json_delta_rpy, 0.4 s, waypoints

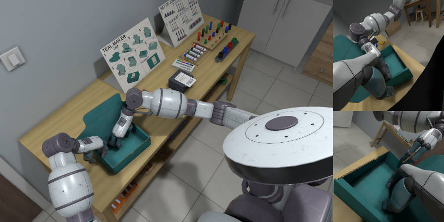R 732 -62 804, 11 2 -99, -5 100 1, 44, tips 21 26 153, 30 89 155, 6 90 154. L 721 106 877, 0 0 -100, 10 100 0, 30, tips 21 -33 153, 30 -83 154, 6 -83 154. Base. Camera 155 358 1920, 36 -50 -79, -80 -61 2

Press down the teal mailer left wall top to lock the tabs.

{"right": {"position": {"x": -0.3, "y": -1.3, "z": -12.3}, "rotation": {"roll": -0.2, "pitch": 0.2, "yaw": 0.1}, "grip": 0.42, "thumb": {"thumb_x": 0.1, "thumb_y": -2.4, "thumb_z": 0.0}, "index": {"index_x": 0.2, "index_y": 5.3, "index_z": 0.0}, "middle": {"middle_x": 0.0, "middle_y": 0.1, "middle_z": 0.0}}, "left": {"position": {"x": 2.0, "y": -3.4, "z": -14.7}, "rotation": {"roll": 0.1, "pitch": 0.2, "yaw": 0.4}, "thumb": {"thumb_x": -0.7, "thumb_y": 0.0, "thumb_z": -1.2}, "index": {"index_x": 0.3, "index_y": -0.9, "index_z": 0.1}, "middle": {"middle_x": 0.0, "middle_y": 0.2, "middle_z": 0.0}}, "base": {"forward": 0.1, "left": 0.0, "turn_left": 0.0}}
